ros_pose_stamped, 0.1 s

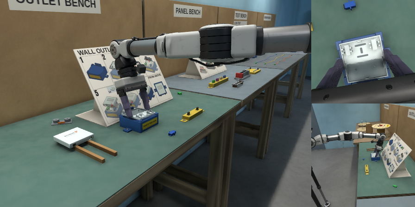R 855 -120 857, -31 18 -93, 39 92 5, 85. Base. Camera 598 626 1139, 24 -92 -31, -97 -25 -1
pose: {position: {x: 0.8547, y: -0.1198, z: 0.8571}, orientation: {x: -0.193, y: -0.964, z: -0.059, w: 0.171}}
gripper: {position: 0.0852}
base: {forward: 0.0000, left: 0.0000, turn_left: 0.000}

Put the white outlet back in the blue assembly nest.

pose: {position: {x: 0.8553, y: -0.1207, z: 0.8545}, orientation: {x: -0.196, y: -0.965, z: -0.039, w: 0.172}}
gripper: {position: 0.0752}
base: {forward: 0.0001, left: -0.0001, turn_left: 0.000}
